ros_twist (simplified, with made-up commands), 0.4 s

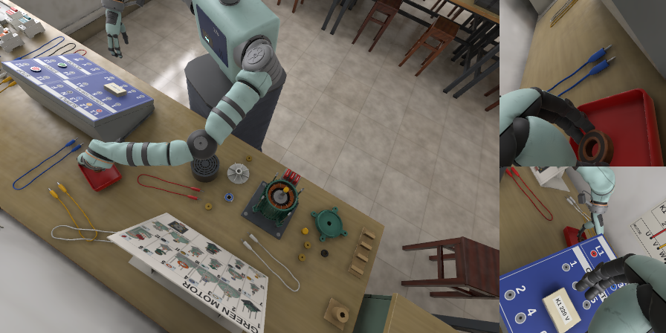R 378 -179 1013, 0 0 -100, 71 71 0, 60, tips 13 3 105, 20 75 106, 5 76 105. L 651 107 823, 0 0 -100, -66 75 0, 29, tips 13 -18 104, 20 -60 105, 6 -60 105. Base. Camera 521 656 1659, -36 -28 -89, -81 57 15

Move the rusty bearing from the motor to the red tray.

right_twist: {linear: {x: 0.000, y: 0.000, z: 0.000}, angular: {x: 0.00, y: 0.00, z: 0.00}}
right_gripper: {position: 0.060}
right_thumb: {thumb_x: 0.000, thumb_y: 0.000, thumb_z: 0.000}
right_index: {index_x: 0.000, index_y: 0.000, index_z: 0.000}
right_middle: {middle_x: 0.000, middle_y: 0.000, middle_z: 0.000}
left_twist: {linear: {x: 0.000, y: 0.001, z: -0.054}, angular: {x: 0.00, y: 0.00, z: 0.00}}
left_gripper: {position: 0.014}
left_thumb: {thumb_x: 0.000, thumb_y: 0.000, thumb_z: 0.000}
left_index: {index_x: 0.000, index_y: 0.000, index_z: 0.000}
left_middle: {middle_x: 0.000, middle_y: 0.000, middle_z: 0.000}
cmd_vel: {linear: {x: 0.000, y: 0.000}, angular: {z: 0.000}}
